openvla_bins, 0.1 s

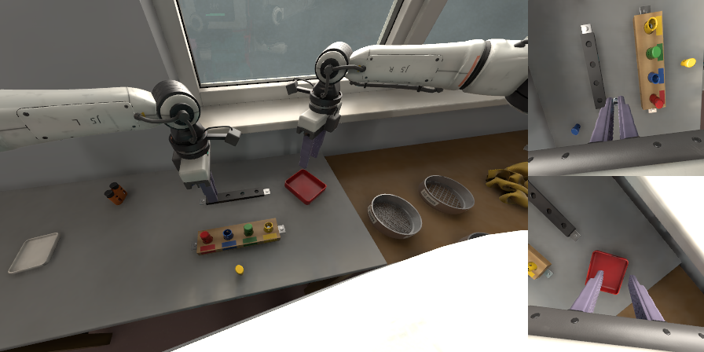R 140 -55 545, 0 65 76, 66 -57 49, 50. L -141 52 482, 0 65 76, 18 75 -64, 10. Base. Camera 493, 0 -65 -76

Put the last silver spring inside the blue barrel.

128 128 128 128 128 128 100 135 138 118 128 128 128 16 128 128 128
